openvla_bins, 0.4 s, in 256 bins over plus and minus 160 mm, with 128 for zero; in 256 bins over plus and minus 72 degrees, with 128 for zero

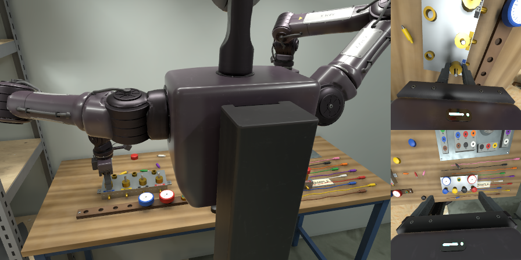R 316 -110 1020, -1 91 42, 98 -8 19, 110. L -331 204 1018, -1 91 42, 31 40 -86, 29. Base. Camera 673, 1 -91 -42

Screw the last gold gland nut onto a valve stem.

128 128 128 128 128 128 255 128 128 128 128 127 127 101 128 128 128
